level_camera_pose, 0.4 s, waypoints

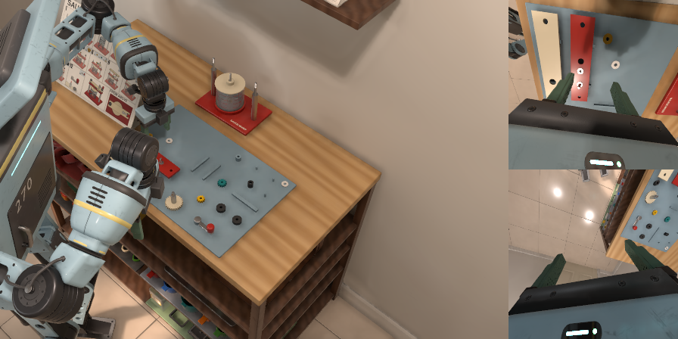R -186 1052 737, 0 100 1, 15 -1 99, 110. L -239 1337 1240, -4 100 4, 74 0 68, 68. Base. Camera 1450, 4 77 63, 100 -5 0
R453763434500600501515499599110 L440834560496600504574500568068 B500500500

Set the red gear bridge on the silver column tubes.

L434840554500600500565500576068
